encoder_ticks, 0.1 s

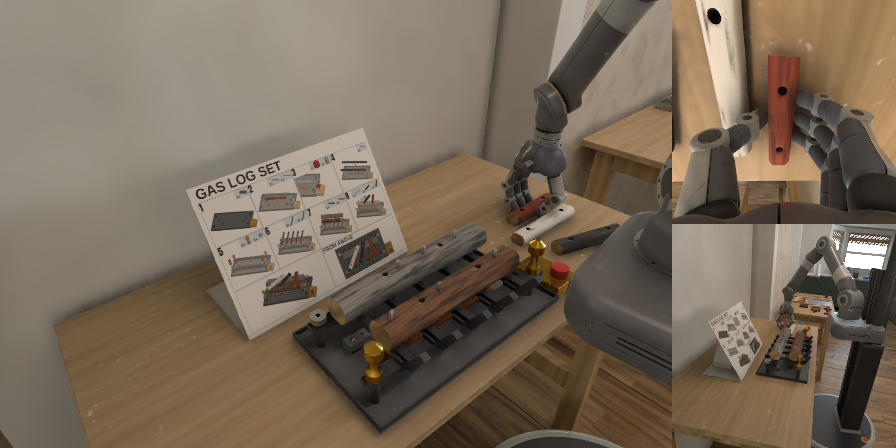R joints 55 38 16 114 -26 32 -30, 440 -326 28, 5 -1 -100, 99 -9 5, 34, tips 0 -34 176, 30 23 178, 0 24 178, -30 22 178. Torso joints 757. Base. Camera -3 698 644, 64 -54 -54, -67 -74 -6
2671,2481,2228,3344,1752,2417,1710,34,0,-34,176,30,23,178,0,24,178,-30,22,178,757,0,0,2048

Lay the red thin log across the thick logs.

2670,2481,2228,3345,1752,2416,1711,16,0,-15,170,30,15,175,0,13,174,-30,15,175,757,0,0,2048
